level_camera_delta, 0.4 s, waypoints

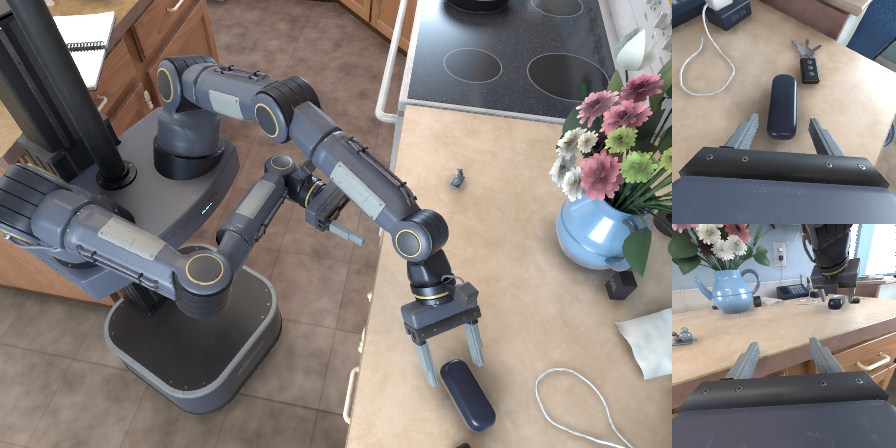R 69 769 581, 83 5 -55, -55 0 -83, 72. L 192 751 283, 28 70 -66, -92 0 -38, 73. Camera 791, 0 80 60, 100 0 0

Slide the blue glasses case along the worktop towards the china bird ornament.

R500500500 L502504497500500500500
